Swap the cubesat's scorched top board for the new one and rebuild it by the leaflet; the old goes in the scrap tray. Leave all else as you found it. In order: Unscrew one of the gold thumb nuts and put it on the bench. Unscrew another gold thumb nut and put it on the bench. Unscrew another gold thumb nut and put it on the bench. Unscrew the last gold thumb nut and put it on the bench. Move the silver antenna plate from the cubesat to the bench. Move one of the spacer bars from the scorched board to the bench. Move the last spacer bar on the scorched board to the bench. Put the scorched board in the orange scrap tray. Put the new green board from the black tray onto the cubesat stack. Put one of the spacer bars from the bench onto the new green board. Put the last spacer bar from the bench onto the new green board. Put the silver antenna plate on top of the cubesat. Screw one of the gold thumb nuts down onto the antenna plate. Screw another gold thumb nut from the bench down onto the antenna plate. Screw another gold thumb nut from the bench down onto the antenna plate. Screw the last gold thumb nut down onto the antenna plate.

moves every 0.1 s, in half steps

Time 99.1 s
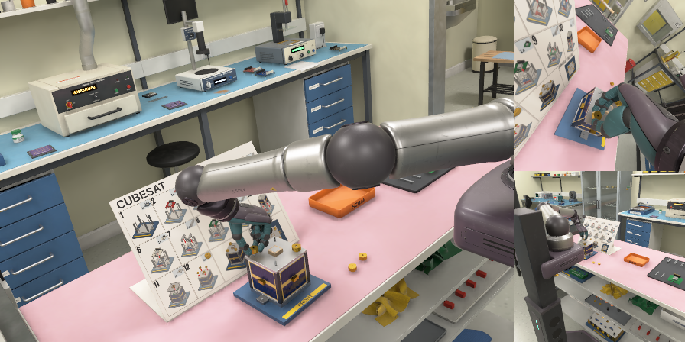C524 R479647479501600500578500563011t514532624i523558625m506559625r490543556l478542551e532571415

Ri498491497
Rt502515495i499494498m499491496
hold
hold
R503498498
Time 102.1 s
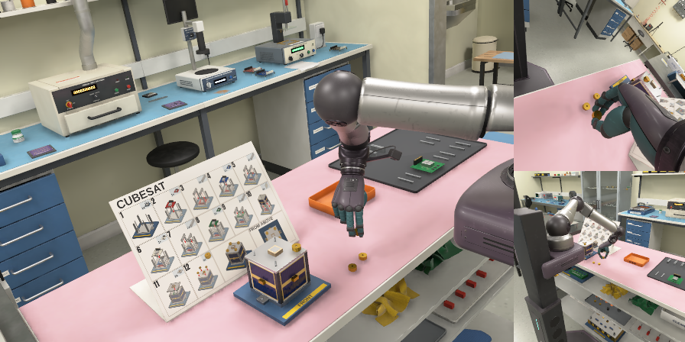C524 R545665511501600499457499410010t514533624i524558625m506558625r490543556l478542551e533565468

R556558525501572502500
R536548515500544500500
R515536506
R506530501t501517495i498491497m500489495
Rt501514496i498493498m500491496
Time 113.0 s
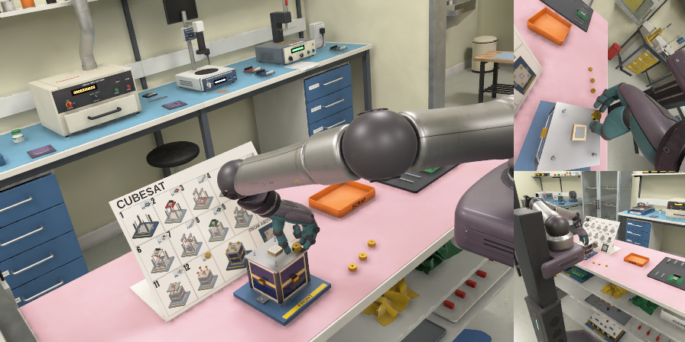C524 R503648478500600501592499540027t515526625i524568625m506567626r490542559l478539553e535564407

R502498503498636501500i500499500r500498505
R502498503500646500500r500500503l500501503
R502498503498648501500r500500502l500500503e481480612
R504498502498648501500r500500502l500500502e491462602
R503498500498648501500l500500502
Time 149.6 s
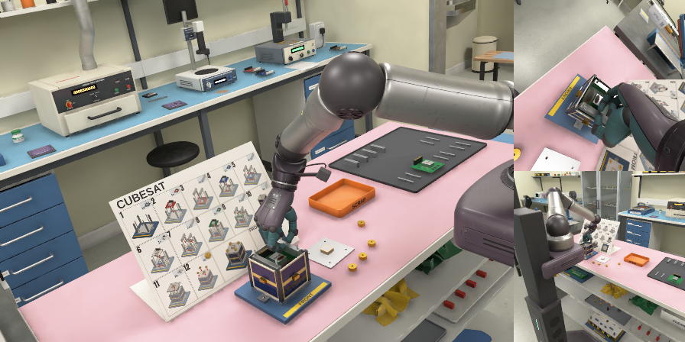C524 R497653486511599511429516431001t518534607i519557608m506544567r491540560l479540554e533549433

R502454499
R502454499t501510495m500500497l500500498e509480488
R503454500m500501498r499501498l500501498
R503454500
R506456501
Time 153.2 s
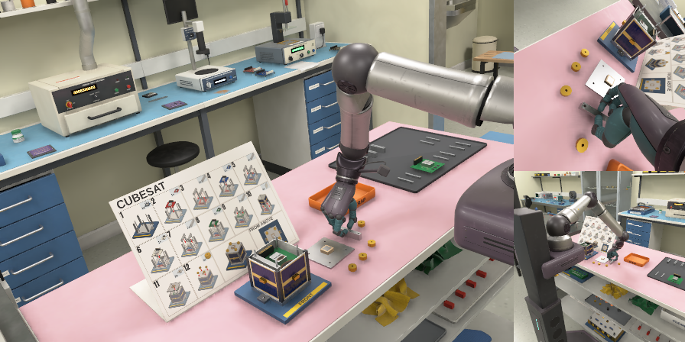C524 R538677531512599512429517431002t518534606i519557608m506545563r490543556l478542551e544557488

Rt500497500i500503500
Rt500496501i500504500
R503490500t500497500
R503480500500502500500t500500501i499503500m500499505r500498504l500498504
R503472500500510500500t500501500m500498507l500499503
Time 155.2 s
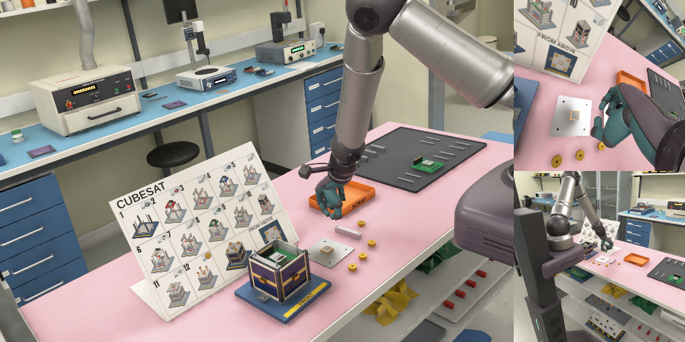C524 R526656516505599485469516594007t517532606i518563608m506544574r490540566l479539560e549525461

R422412413500574500500
R420424410500574500500e519464428
R412450403499572498500e495494434
R409474398499572498500
R402494393499572498500
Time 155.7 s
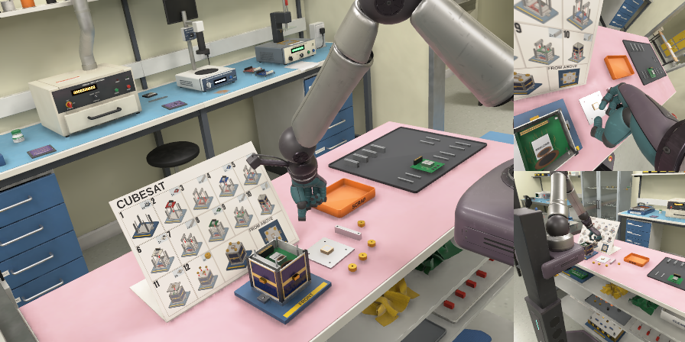C524 R508644496496599484523516596007t517532606i518563608m506544574r490540566l479539560e551518445

R403504390500572500500
R405508394500572500500
R412508399500568500500
R429506418498554501500
R448504441498538501500
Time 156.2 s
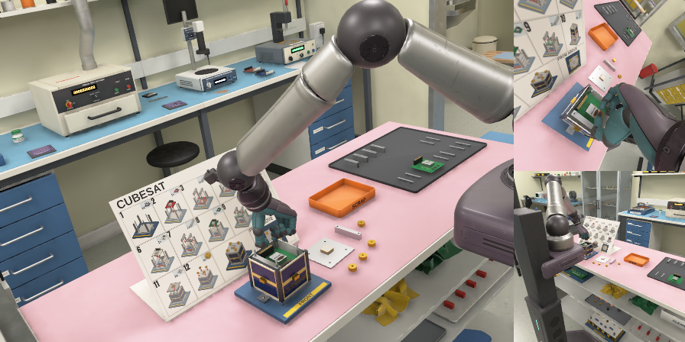C524 R488646475489599488566516574007t517532606i518563608m506544574r490540566l479539560e541532435

R473502468498522501500
hold
R499498496
hold
hold
R503508500
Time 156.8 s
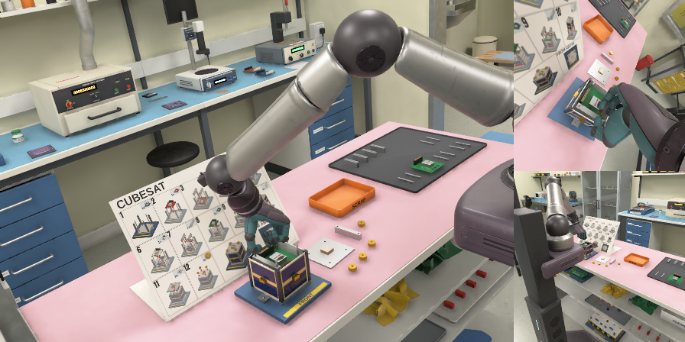C524 R486646472488599489571516569007t517532606i518563608m506544574r490540566l479539560e539535434

R503520500
R503530500
R501534502
R503532500500500500500
R504528502
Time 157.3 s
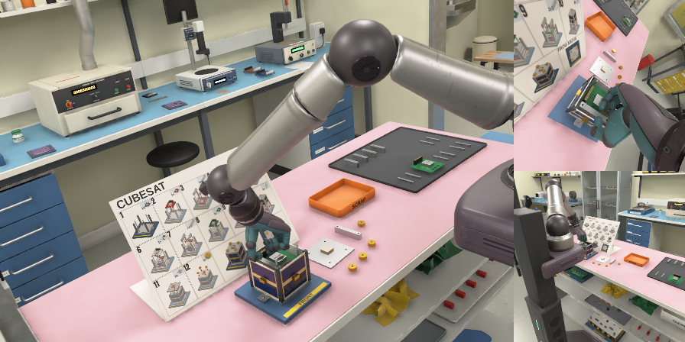C524 R486652473488599489571516569007t517532606i518563608m506544574r490540566l479539560e537539434

R503522500
R503518500
hold
hold
hold
Rt500504501i500495500
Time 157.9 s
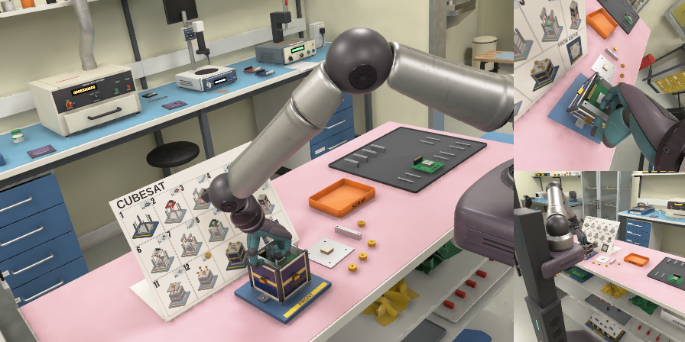C524 R486656473488599489571516569006t517532606i518563608m506544574r490540566l479539560e536541434

hold
Ri500495500
R503502500t500502500
Ri500499499
Rt500502500
Rt501500499i501495497m500500499
Rt501503498i502492496m500500497r500500497l500500498
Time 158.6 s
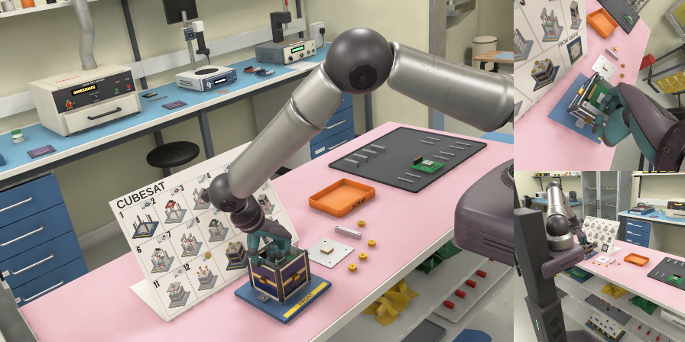C524 R486656473488599489571516569001t517536606i518559608m506544574r490540566l479539560e536541434

R504500499t501506496i502489494
R504496499i502490495m500500497r500500497l501500497
R504490502t501508496m500500497r500500497l501501497
R504480502m500500497r500500497
R504468502t501509496m500500497r500500497l500500498
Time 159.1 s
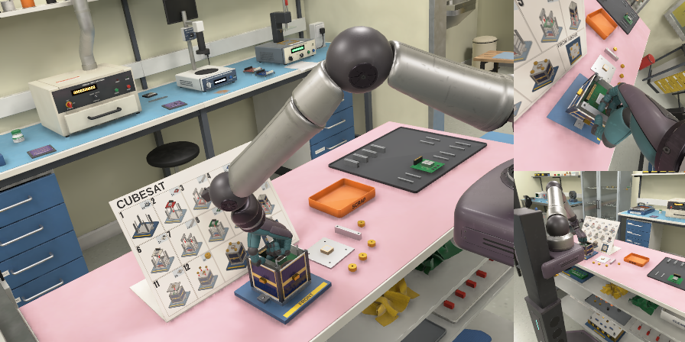C524 R486655473488599488571516569001t518535606i519557608m506544569r490540561l479540555e536540434

R504460502m500500497r500500497l500500498
R504456502
R503454500m500500497r500501497l500501498
R503454500i501492496m500500497l500501498
R503454500t500505498
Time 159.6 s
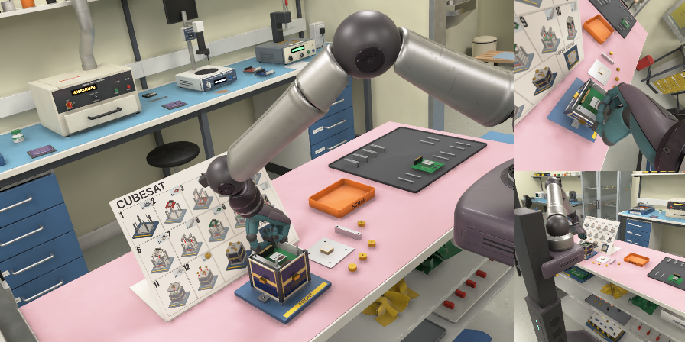C524 R486646473488599489570516569000t518540604i520551605m506544565r491541557l479541553e539535434

R504456499t499500503i499500503m500499509r499500509l500498507
R502456496t499501503e514478505
R498462487t500502502m500500509
R491476474t500501500r500500502
Rt501504497i501495497m500501499r500500498l501501499
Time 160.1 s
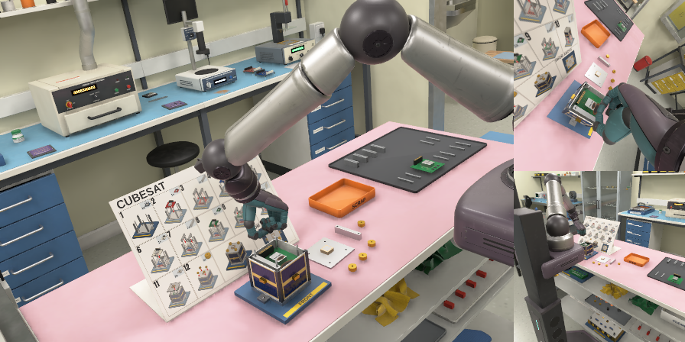C524 R485638471488599489571516569000t518540607i519552608m507543574r490540566l478539559e542530434

R496498485t500502498i500497498m500500497r500500497l501501497
Rr500500497
Ri500498499m500500497r500500497l500500498
R504502502
R506518508t500499500i500502500m499500500r500501500
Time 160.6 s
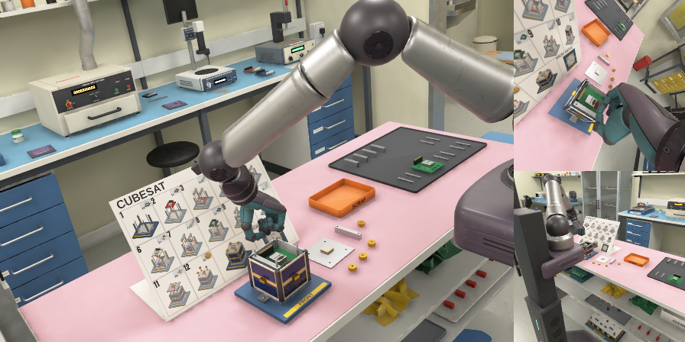C524 R485638470488599489571516569000t517540606i519552608m507544570r490540562l479539556e542531433

R507534512t500494500i499507500m500500502r500500502l500500502
R508544517t500492501i499510500m500499503r500499503
R508540517t500493500m500500502r500499503
R507526512m500500502r500500502l500500502
Rm500501502
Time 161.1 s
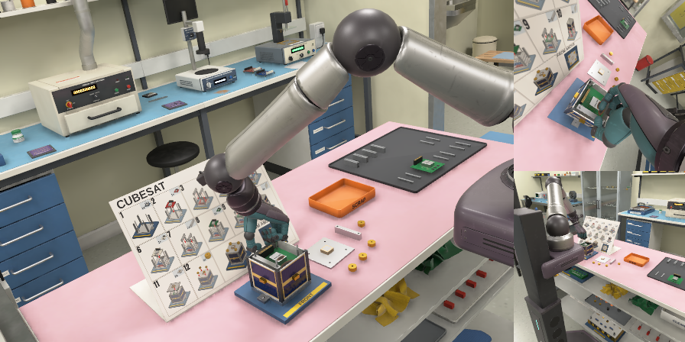C524 R485646473488599489571516569005t517532606i518562608m506543573r490540566l478539559e539535435

R503502500
hold
Rl501500500
hold
R504506499
R504516499
R504526499
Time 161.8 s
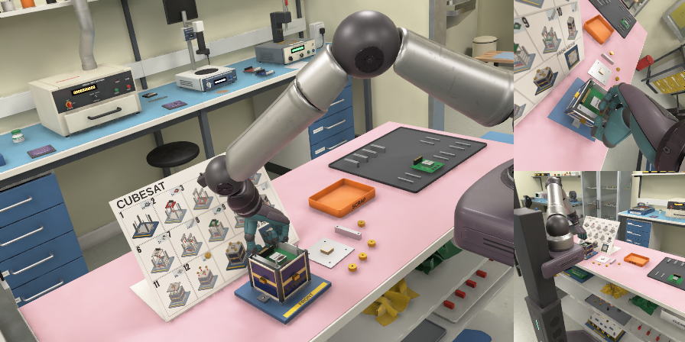C524 R486647473488599489571516569006t517532606i518562608m506544574r490540566l479539559e539536435

R503532498
R503532498
R503530498
R503526500
R503520500
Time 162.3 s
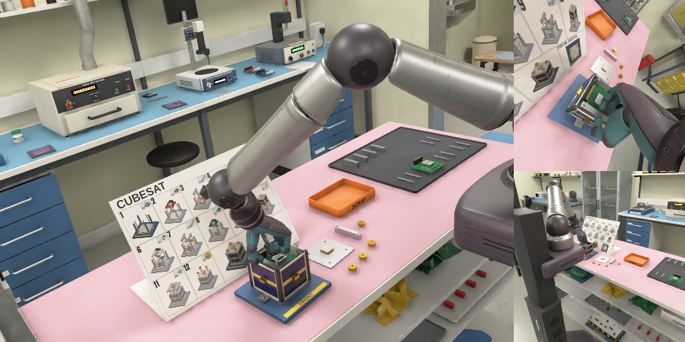C524 R486654472488599489571516569006t517532606i518562608m506544574r490540566l479539559e537540435

R503514500
hold
hold
Rt500501501i500498500
Rt500504501i500495500
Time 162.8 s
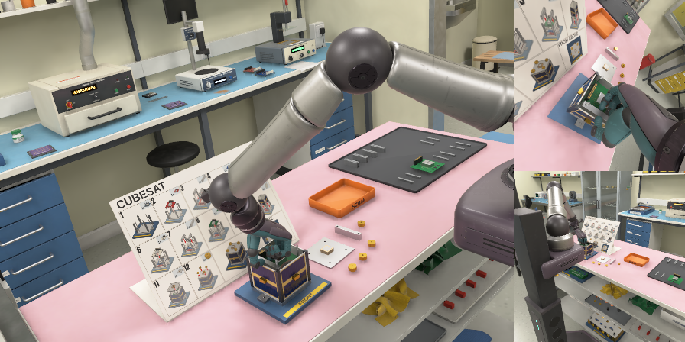C524 R486656473488599489571516569005t517533606i518561608m507544574r490540566l479539559e536541435

hold
Ri500495500
Rt500502501i500500499
hold
Rt501500499i501496498m500500499
Rt501503498i501492497m500500497r500500497l500500498
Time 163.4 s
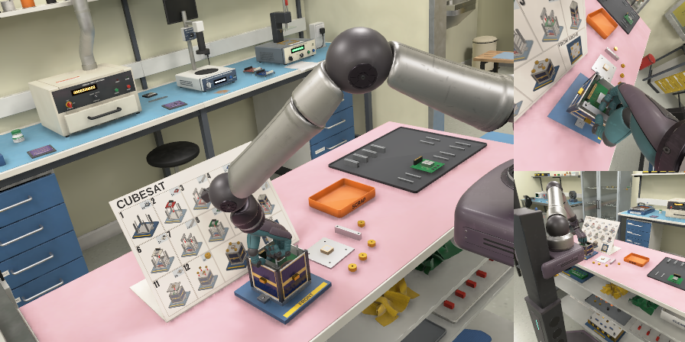C524 R486656473488599489571516569001t517536606i518559608m507544574r490540566l479539559e536541435

Rt501506496i502489495
R503498500m500500497r500500497l501500497
R504492502t501509496m500500497r500500497l501501497
R505482504m500500497r500500497
R505472504m500500497r500500497l500500498
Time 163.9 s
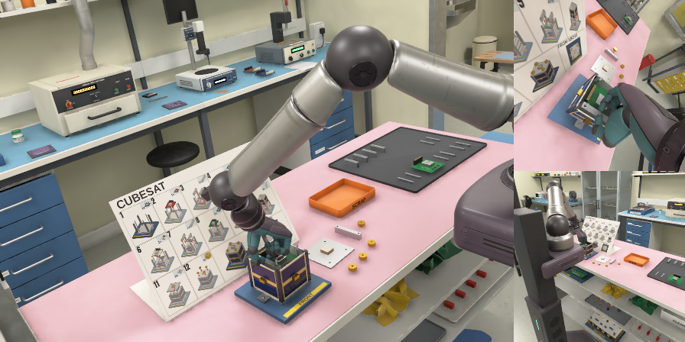C524 R486654473488599489571516569001t517535606i518558608m507544569r490540561l479540555e536540435

R506464501m500500497r500500497l500500498
R504458499
R504454499m500500497r500501497l500501498
R503454500
R503454500m500500497l500501498
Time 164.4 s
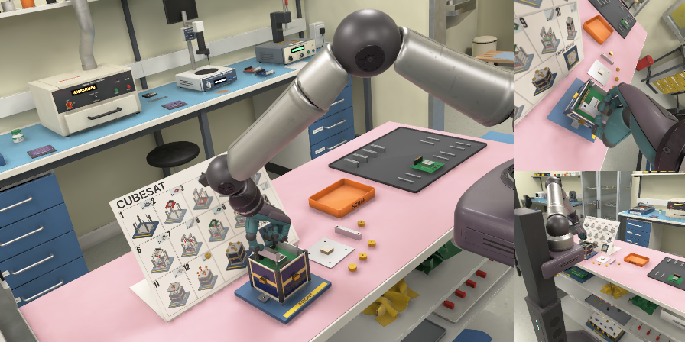C524 R486646473488599489570516569001t517535606i518557608m507544565r490541557l478541552e539535435

R503454500
R502454496m500501498r500501499l500501499
R500458493
R489474468
R476492441r499502499
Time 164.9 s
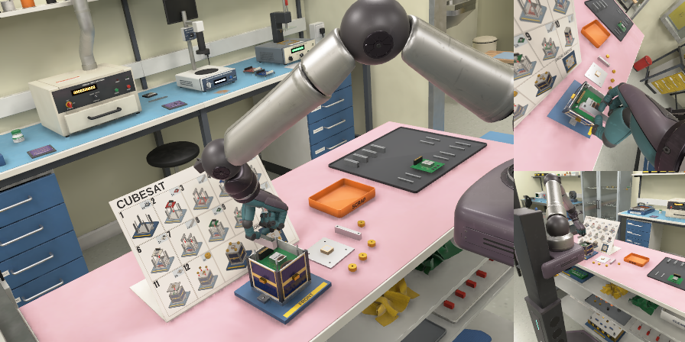C524 R485638471488599489570516569002t517535606i518557608m507545563r490542556l478542551e542530434

R462514409
R454528389
R453548390
R458570401
R467596420
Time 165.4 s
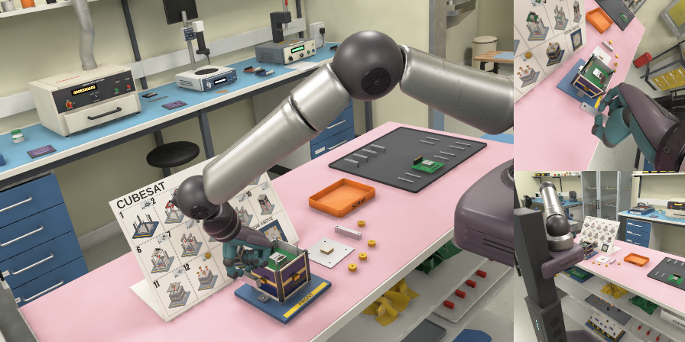C524 R475647449489599489571516569002t517535606i518557608m507545563r490543556l478542551e537541425

R475614436
R480620447
R484616455
R489596466
R494572479
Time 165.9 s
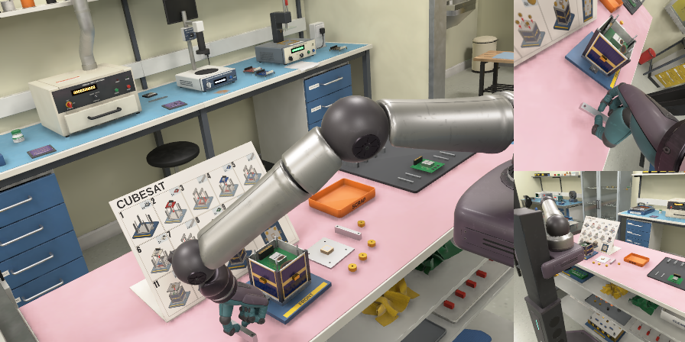C524 R471671439489599489571516569002t517535606i518557608m507545563r490543556l478542551e531563421

R498548491
R500534497
R502520499
hold
R503502500
hold
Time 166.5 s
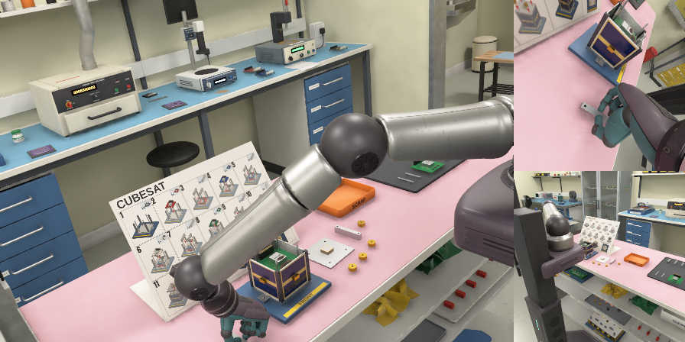C524 R470677438488599489571516569002t517535606i518557608m507545563r490543556l478542551e530569421

hold
Rt501506497i501494498
Rt500502499i500499499
Rt500498500i500502500
R503500500t500496501i500504500
R504488499t500496500
R504472499
R502454499t500500499i499502500m500499505r500499502l500500502
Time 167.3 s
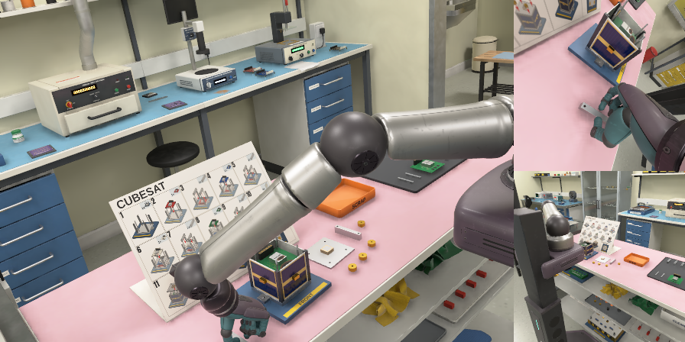C524 R470676438488599489571516569007t517531606i518561608m507545563r490543556l478542551e530568421

R503446500t500501500m500498507r500498506l501498505
R503446500m500499508r500498504l500499503
R504454499m500500506r500499507l501498505
R504470499m500500505r500499505l500499504
Rm500500502
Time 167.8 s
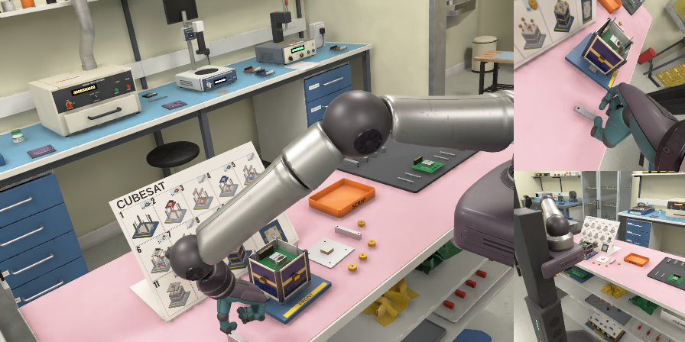C524 R470666438488599488570517569006t517532606i518563608m507543572r490541564l478540557e532560420

Rm499500502r500500502
Rl501500501
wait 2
Rt500499501i500501502m500500501
Rt501493509i499509511m500501512
Rt501477517i501525517m499510532
Rt500464516i504536514m498538547
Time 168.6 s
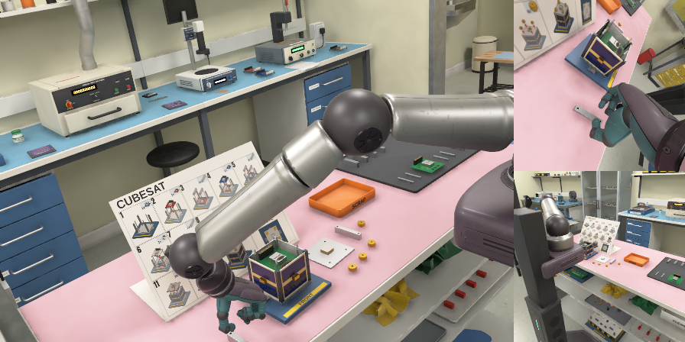C524 R470666438488599489571516569019t518524615i517573619m506544587r490541566l479539559e532560421

Rt500464508i506532505m500560538
Rt497477500i506518499m501548520
Rt497490498i503507498m502531503
hold
Ri500501500
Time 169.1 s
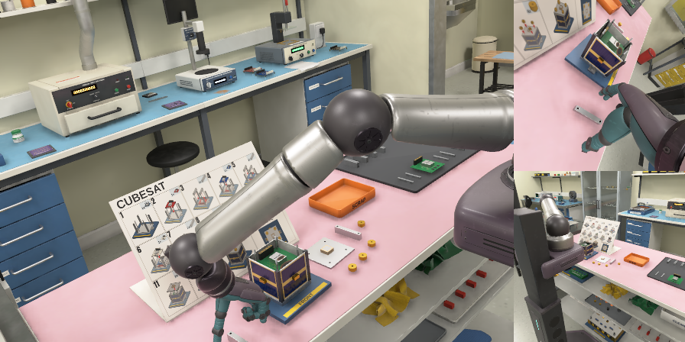C524 R470666438488599489571516569096t515488623i524606624m506604626r490541566l479539559e532560421

hold
hold
R505486506t500517502i500485502m500488500
R510472513502500499500i500488501
R515442526503500498500t500516501i500488500m500489500
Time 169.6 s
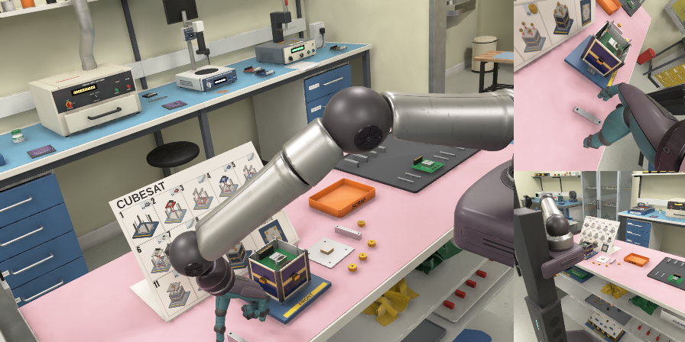C524 R471664439489599489571516569081t515500625i523594626m506597625r490541566l479539559e532559421

R523418538506500495500t500511500i500491499m500488500
R529400548505500494500t500512500i500489500m500488500
R535398556507500492500t500514500i500488500m500488500e523426520
R540418570507500492500t500512500i500488500m500488500
R546444585508500491500t500508500i500488500m500488500
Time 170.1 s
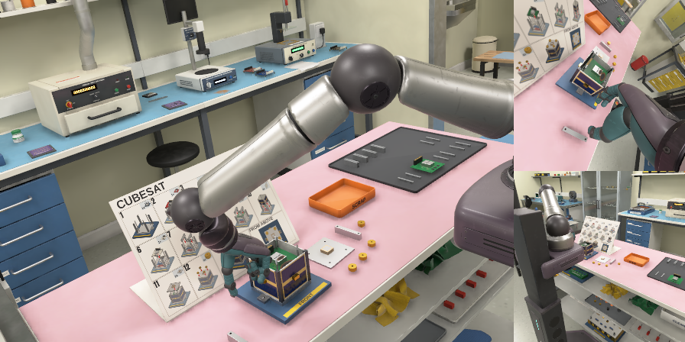C524 R476646449492599493571510570046t515518625i523579625m506580626r490541566l479539559e537543424

R556472601508500491500t500501499i500498500m500498499
R560490607507500492500t501509498i500495499m500495498r500500498l500500499
R562500609507500492500t500502500i500499500m500498500r500500501l500499500
R558502601508500494500t501509498i500493499m500493499r500500499l500500499
R546502581506500495500t500497501i500499501m500498501r500500501l500500501
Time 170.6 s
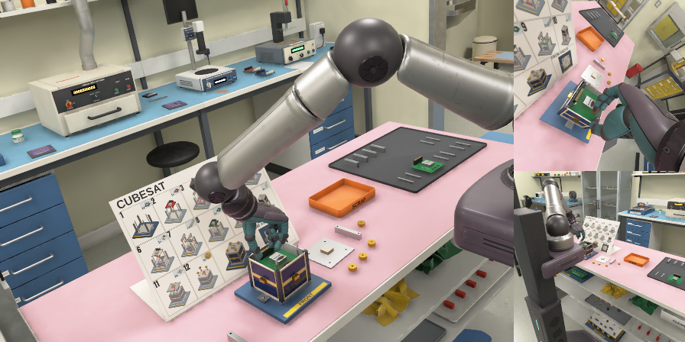C524 R488643472498600498571503570031t515526624i523571625m506572625r490540565l479539559e539537430

R531500554505500496500t500504500i500498500m500498500l501500500
R517498530t499495501i500501501m500501501l500500501
R510498513
Ri500501500
Rt500498500
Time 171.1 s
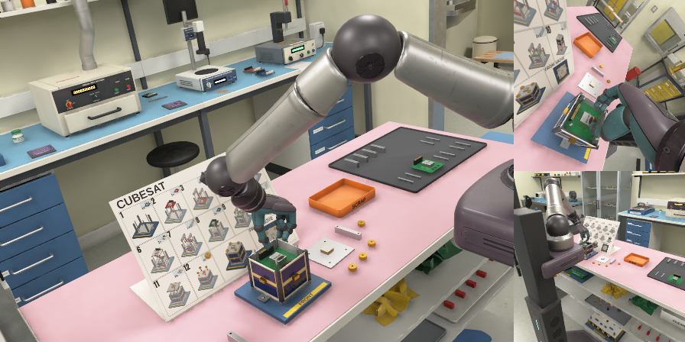C524 R492643479500600500571500570033t515523624i523571626m506571625r490540566l478539560e539536432

hold
hold
R503510500
R503522500
R503534500
R503540500
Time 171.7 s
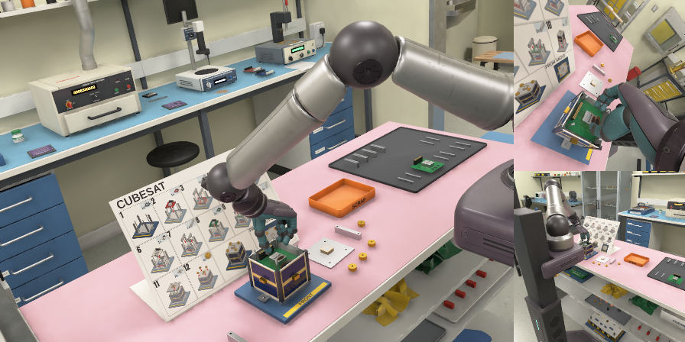C524 R492647479500600500571500570033t515523624i523571625m506571625r490540566l478539560e538538432

R504538499
R503532498
R503526498
R502520499
R503512500
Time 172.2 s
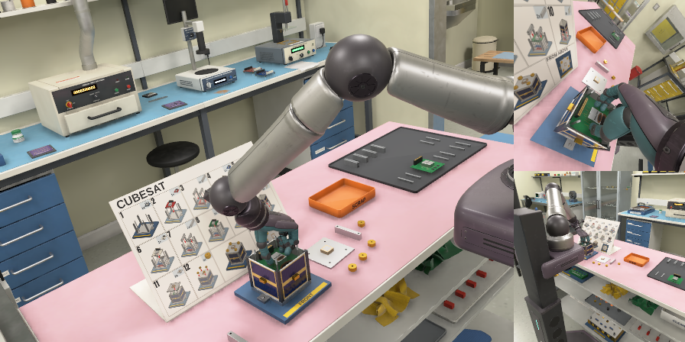C524 R492654479500600500571500570033t515523624i523571625m506571625r490540566l478539560e535543432

R503506500
hold
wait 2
Rt500505500i500495500m500495500
hold
Ri500495500m500495500
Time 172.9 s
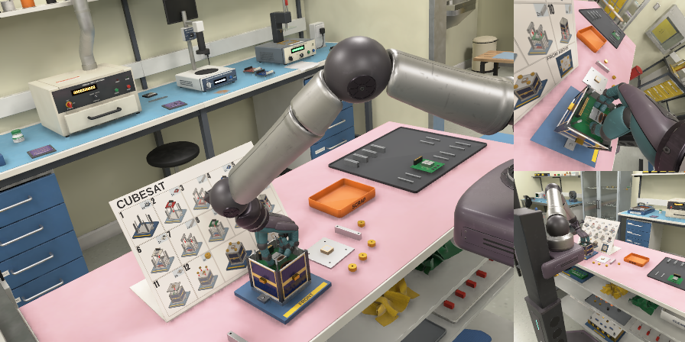C524 R492655479500600500571500570026t515526624i524567625m506567625r490540566l478539560e535544432

Rt500504500i500495500m500495500
Rt500499500i500495500m500498500
Rt500503499i500498499m500498499
Rt501511497i499495498m500495497r500500498l501500498
Rt502520494i499492497m500492496r500500497
R502496499t502521493i499491497m500491496l501501497
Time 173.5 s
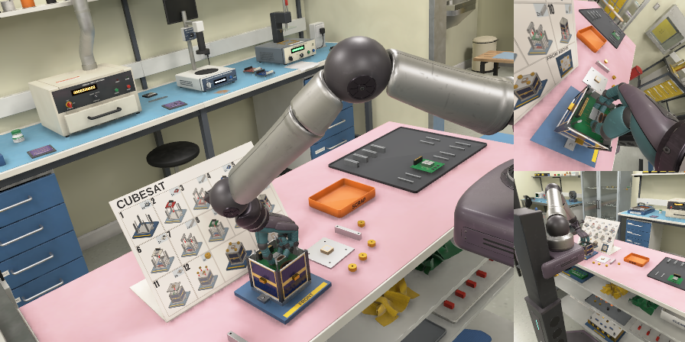C524 R492655479500600500571500570021t515528624i524565625m506565625r490540564l479539558e535544432

R503486500t502520494i499490497m499490497r500500497
R503474500r500500497l501500498
R503460500l500500498
R503454500m500490496r500500497l500500498
R503450500
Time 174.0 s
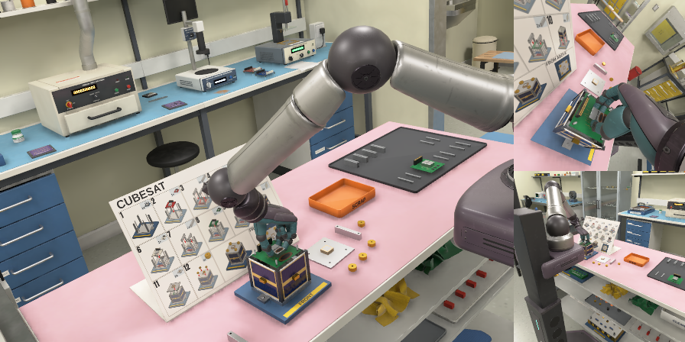C524 R492648479500600500571500570021t515529624i524565625m506565625r490540560l479540555e537540432

R503450500r500501497l500501498
R503448500
R504450502
R511456512500496500500r500501498l500501498
R519466528500488500500
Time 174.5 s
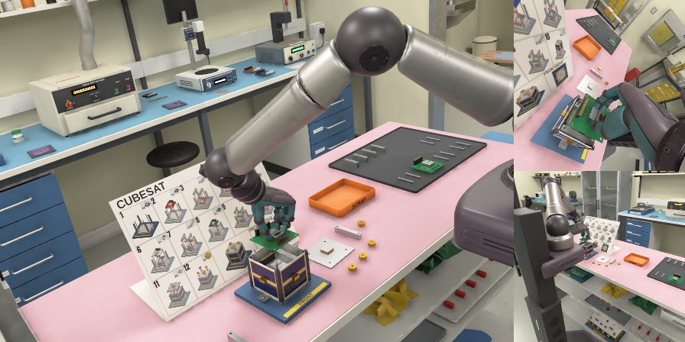C524 R493638480500600500570500571021t515529624i524564625m507564625r490542557l478541552e540534432

R534484559500474500500
R550502590500462500500
R561512612500452500500r500501499
R566518621500448500500
R567520622500448500500e517476552
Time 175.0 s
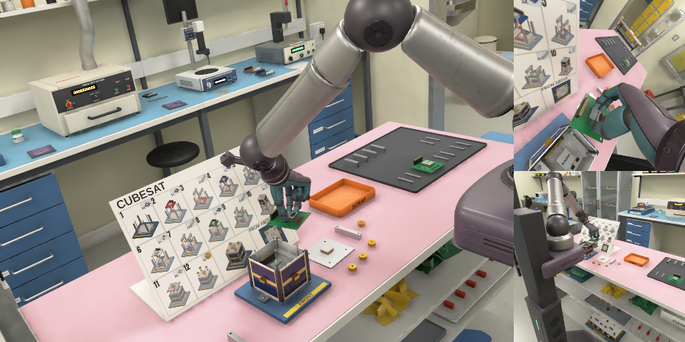C524 R503640501500600500546500589021t515529624i524564625m507564625r490543556l478542551e545527437

R567524622501448502500
R567528622501446502500
R568534621501446502500
R567536620501446502500
R566538621501446502500
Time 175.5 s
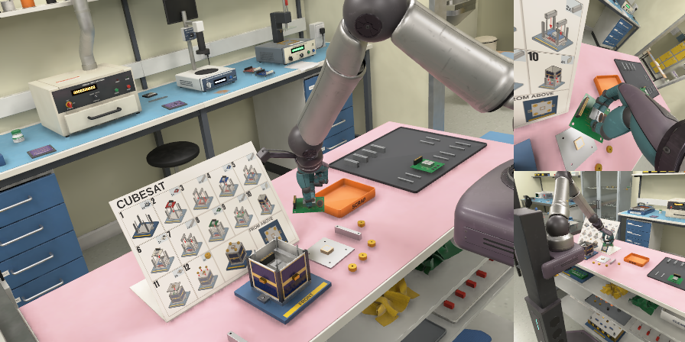C524 R517647527500600500508500600021t515529624i524564625m507564625r490543556l478542551e546525451

R566538621501446502500
R567538622500446500500
R567538622500448500500
R565538624501448502500e520544620
R564538622501446502500e531550624
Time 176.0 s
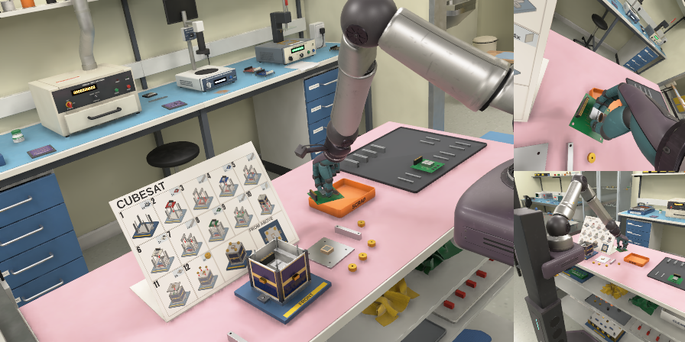C524 R530655553501600500469501595021t515529624i524564625m507564625r490543556l478542551e548532473

R564538622501446502500e544554629
R563538618501448502500e558556627
R561536612500452503500e560560617
R549528588500462503500
R536520561501472502500
